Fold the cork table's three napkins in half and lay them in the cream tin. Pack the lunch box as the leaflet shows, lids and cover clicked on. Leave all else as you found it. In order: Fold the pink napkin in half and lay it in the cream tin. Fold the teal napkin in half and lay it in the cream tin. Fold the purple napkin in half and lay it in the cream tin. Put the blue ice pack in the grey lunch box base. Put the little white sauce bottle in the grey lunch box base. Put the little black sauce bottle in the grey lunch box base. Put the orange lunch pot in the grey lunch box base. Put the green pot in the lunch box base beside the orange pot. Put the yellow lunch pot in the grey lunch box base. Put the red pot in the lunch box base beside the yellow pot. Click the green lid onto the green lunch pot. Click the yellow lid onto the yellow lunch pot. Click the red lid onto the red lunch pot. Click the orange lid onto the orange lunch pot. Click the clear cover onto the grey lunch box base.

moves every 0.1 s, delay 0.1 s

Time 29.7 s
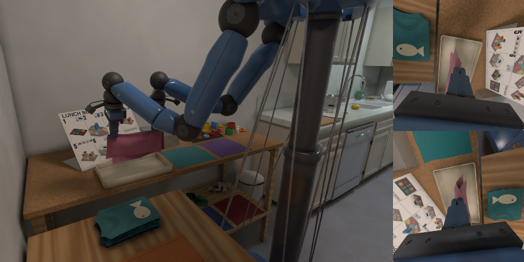C517 R456578496485596523554527420002e537548502 L418578471485596523446472580002e496555435

R500520501e501519500 L500520500e501519500
R500524500e502521500 L500525500e502521499
R500524500e502521500 L500524500e502521499
R500521500e501520500 L500520500e500520500
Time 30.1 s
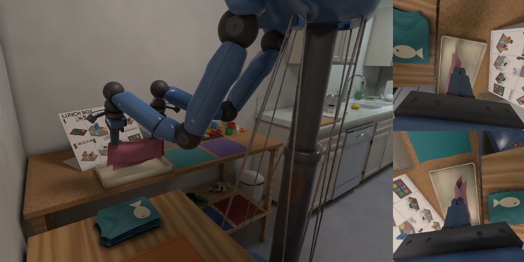C517 R455587496485596523554527420002e537555502 L418588471485596523446472580002e496563435

R500519500e500520500 L500518500e500520500
R501518500e500520500 L501518500e500520500
R501514500e499519500 L501515500e498519501
R500507500e499513499 L500507500e498513501
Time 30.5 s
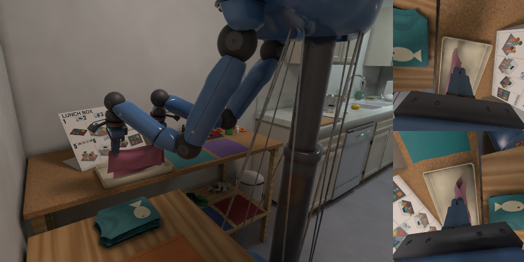C517 R456596496485596523554527420002e537564503 L418596471485596523446472580002e496572434

hold
hold
hold
hold
